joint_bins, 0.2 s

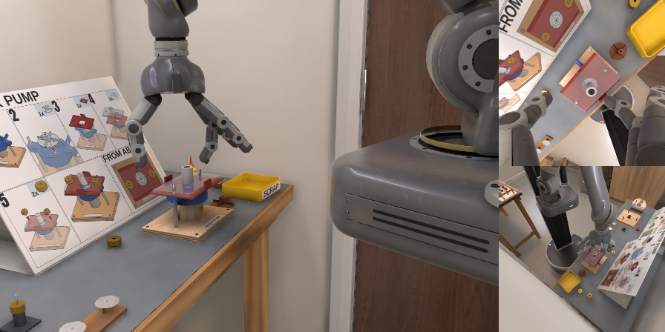R joints -30 28 -27 109 2 55 99, 567 68 965, 1 0 -100, -49 -87 0, 94, tips 0 -66 176, 30 120 161, 0 52 178, -30 124 157. Torso joints 768. Base. Camera -167 600 1192, 69 -67 -27, -70 -71 -1

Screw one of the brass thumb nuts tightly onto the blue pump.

137 122 145 124 113 134 67 126 128 132 128 128 128 128 128 122 128 128 128 128 128 128 128 128
